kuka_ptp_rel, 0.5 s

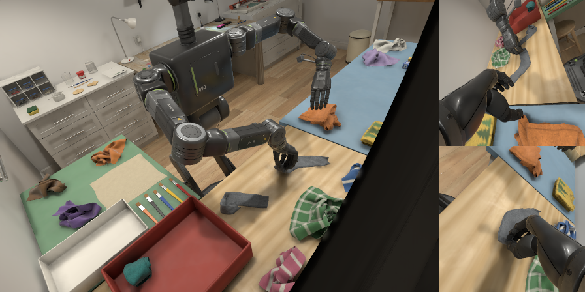R joints 80 17 -106 92 82 -49 -10, 392 28 859, -1 -25 -97, 6 97 -25, 0, tips 16 44 121, 22 59 125, 4 57 124, -13 55 122, -28 57 110. L joints 82 90 -97 110 121 -50 -62, 347 350 968, 3 -7 -100, -40 91 -7, 60, tips 15 -9 124, 21 -84 125, 4 -84 125, -13 -85 122, -28 -87 109. Torso joints 357. Base. Camera 843 -561 1619, -63 44 -64, 68 72 -17

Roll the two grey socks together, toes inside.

R: PTP_REL {A1 -0.74, A2 1.31, A3 -2.56, A4 -1.61, A5 0.18, A6 -3.32, A7 -5.52}
